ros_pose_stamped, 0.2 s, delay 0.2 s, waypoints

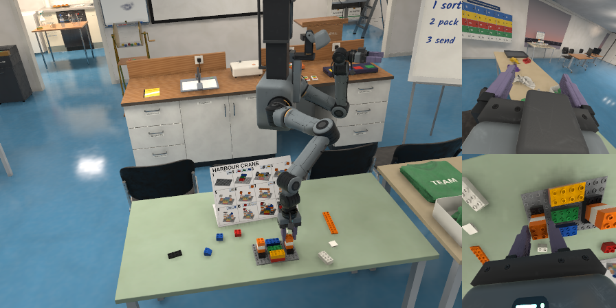R 174 -696 844, 0 -1 -100, -92 -40 0, 37. L 518 127 1421, 99 -15 2, -15 -99 3, 94. Base. Camera 351 -1975 2014, -27 82 -50, 96 28 -6
right_pose: {position: {x: 0.1745, y: -0.6962, z: 0.8440}, orientation: {x: 0.835, y: -0.550, z: 0.002, w: 0.002}}
right_gripper: {position: 0.0374}
left_pose: {position: {x: 0.5180, y: 0.1271, z: 1.4215}, orientation: {x: 0.700, y: -0.045, z: 0.710, w: 0.065}}
left_gripper: {position: 0.0940}
base: {forward: 0.0000, left: 0.0000, turn_left: 0.000}

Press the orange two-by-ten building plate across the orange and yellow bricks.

right_pose: {position: {x: 0.1745, y: -0.6962, z: 0.8559}, orientation: {x: 0.835, y: -0.550, z: 0.002, w: 0.001}}
left_pose: {position: {x: 0.5182, y: 0.1268, z: 1.4213}, orientation: {x: 0.700, y: -0.045, z: 0.710, w: 0.065}}
base: {forward: -0.0005, left: -0.0002, turn_left: 0.000}
